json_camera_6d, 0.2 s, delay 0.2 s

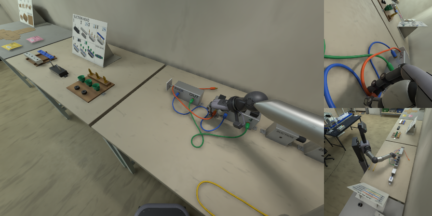R 245 31 615, 6 54 84, -78 -50 38, 7, tips 13 27 105, 20 44 106, 6 49 106, -8 36 48. Base. Head 0 49. Camera 1384, 0 -66 -75
{"arm": {"position": [0.245, 0.031, 0.615], "rotation": [-0.628, 0.677, -0.384, -0.776, -0.505, 0.378], "gripper": 0.007, "thumb": [0.013, 0.027, 0.105], "index": [0.020, 0.044, 0.106], "middle": [0.006, 0.049, 0.106], "ring": [-0.008, 0.036, 0.048]}, "base": [0.000, 0.000, 0.000], "head": [0.002, 0.850]}

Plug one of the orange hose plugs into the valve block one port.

{"arm": {"position": [0.250, 0.030, 0.625], "rotation": [-0.618, 0.688, -0.381, -0.783, -0.499, 0.372], "gripper": 0.000, "thumb": [0.013, 0.038, 0.102], "index": [0.019, 0.041, 0.104], "middle": [0.005, 0.042, 0.103], "ring": [-0.008, 0.036, 0.048]}, "base": [0.000, 0.000, 0.000], "head": [0.003, 0.850]}
